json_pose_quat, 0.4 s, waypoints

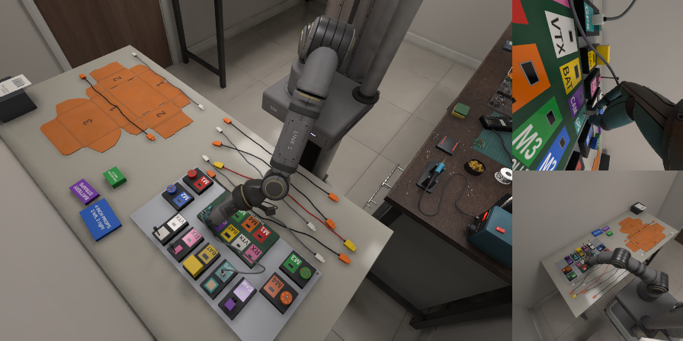R 580 74 42, 11 -68 -72, 99 5 10, 0, tips 10 33 104, 14 49 105, 5 38 52. Base. Camera 747 357 696, -45 -36 -82, -67 74 5
{"arm": {"position": [0.580, 0.074, 0.042], "rotation": [0.299, 0.654, 0.659, -0.220], "gripper": 0.000, "thumb": [0.010, 0.033, 0.104], "index": [0.014, 0.049, 0.105], "middle": [0.005, 0.038, 0.052]}, "base": [0.000, 0.000, 0.000]}

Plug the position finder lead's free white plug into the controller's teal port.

{"arm": {"position": [0.580, 0.073, 0.041], "thumb": [0.014, 0.043, 0.101], "index": [0.016, 0.037, 0.101]}}
